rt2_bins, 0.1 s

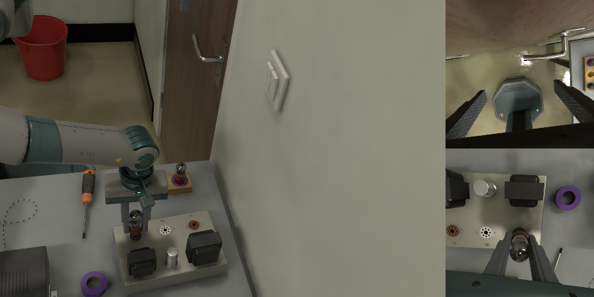R 330 -623 95, 1 0 -100, -100 4 -1, 31. L 514 -95 383, 0 0 -100, 0 -100 0, 128. Camera 225 -1294 1063, 27 65 -71, 96 -25 14

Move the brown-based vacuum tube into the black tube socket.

0 128 128 126 128 128 128 214 128 128 128 128 128 128 0
